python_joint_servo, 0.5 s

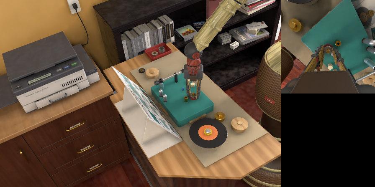R joints 24 18 33 91 0 39 -71, 550 -226 90, 1 0 -100, 73 -69 1, 30. Torso joints 269. Camera 1277 581 1207, -33 -63 -71, -81 57 -13
arm.servo_j([0.414, 0.306, 0.569, 1.582, 0.006, 0.672, -1.232])
arm.gripper.move(0.030)
torso.move(0.269)

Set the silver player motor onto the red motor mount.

arm.servo_j([0.414, 0.312, 0.571, 1.580, 0.007, 0.667, -1.233])
arm.gripper.move(0.041)
